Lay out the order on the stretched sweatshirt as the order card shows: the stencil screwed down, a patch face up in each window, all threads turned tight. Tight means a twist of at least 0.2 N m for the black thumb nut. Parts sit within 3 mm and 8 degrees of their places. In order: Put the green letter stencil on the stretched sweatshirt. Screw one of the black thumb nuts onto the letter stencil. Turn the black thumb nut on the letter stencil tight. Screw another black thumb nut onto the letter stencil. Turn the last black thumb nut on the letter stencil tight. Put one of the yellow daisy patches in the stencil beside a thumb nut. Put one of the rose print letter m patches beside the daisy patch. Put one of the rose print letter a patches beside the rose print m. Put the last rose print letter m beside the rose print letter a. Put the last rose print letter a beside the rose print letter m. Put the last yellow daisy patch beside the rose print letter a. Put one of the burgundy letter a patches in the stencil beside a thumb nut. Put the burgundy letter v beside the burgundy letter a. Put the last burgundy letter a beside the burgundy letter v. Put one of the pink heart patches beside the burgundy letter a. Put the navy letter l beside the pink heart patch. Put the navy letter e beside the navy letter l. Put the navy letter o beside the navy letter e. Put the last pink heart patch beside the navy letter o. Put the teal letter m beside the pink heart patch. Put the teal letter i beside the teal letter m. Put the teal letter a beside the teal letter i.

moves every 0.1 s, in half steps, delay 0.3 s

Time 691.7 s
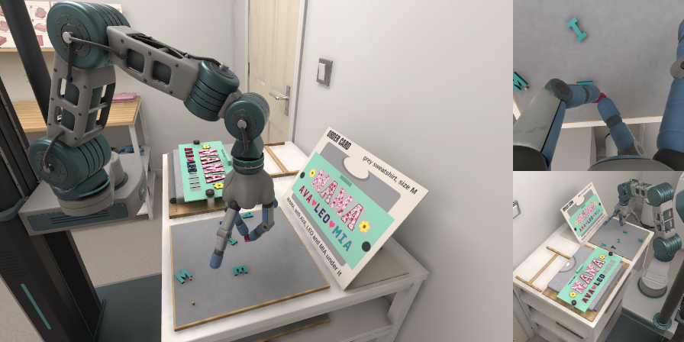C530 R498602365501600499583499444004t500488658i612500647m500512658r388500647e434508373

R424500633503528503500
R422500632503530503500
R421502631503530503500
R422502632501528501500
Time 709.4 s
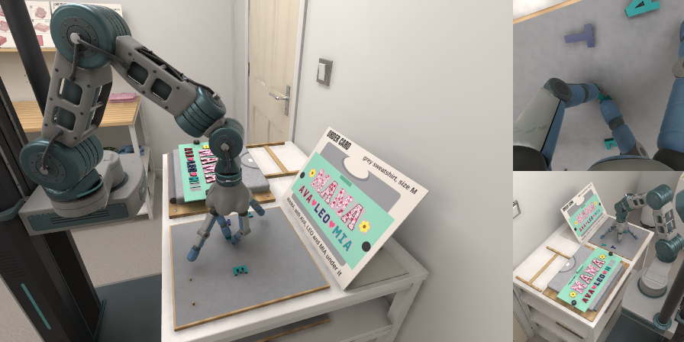C530 R487619378500600500573500431010t500487658i613500647m500516658r385500646e431508378

R455450570500452500500i499500500r503500502
R440472592499448501500r499500499
R429488607500446503500
R426496615500446503500r501500500
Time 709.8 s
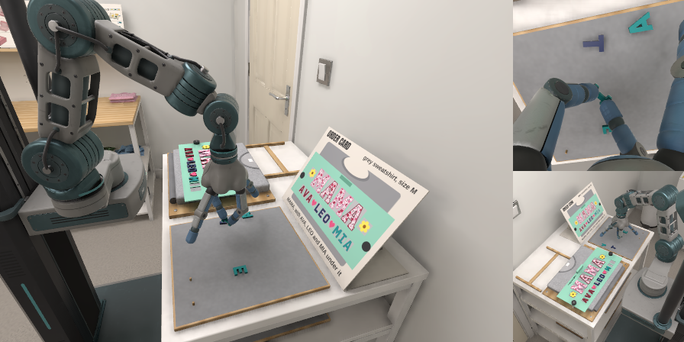C530 R485608381501600500579499439010t500487658i613500647m500516658r386500646e422504379

R425500614501446501500
R426502612501446501500
R435508601501446501500
R448518582501448501500
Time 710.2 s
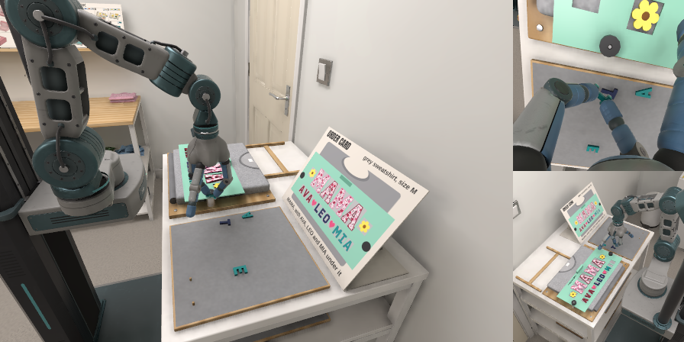C530 R470602404501600499597499478010t500487658i611500648m500516658r386500647e411501382

R462526559501458501500
R477530534501474501500e514504525
R489526515501488501500
R496518504501496501500
